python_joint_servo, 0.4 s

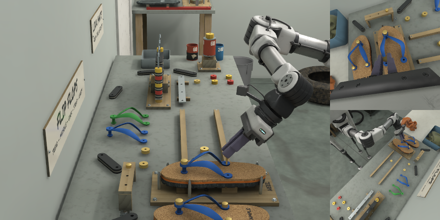R joints 12 107 -94 108 -117 90 103, 741 310 129, 68 -6 -74, -9 -100 0, 13. Torso joints 576. Camera 975 1448 711, -6 -92 -38, -100 7 0
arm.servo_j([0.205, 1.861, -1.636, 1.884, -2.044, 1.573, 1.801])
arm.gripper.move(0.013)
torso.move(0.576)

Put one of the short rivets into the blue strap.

arm.servo_j([0.179, 1.828, -1.680, 1.887, -2.085, 1.566, 1.839])
arm.gripper.move(0.000)
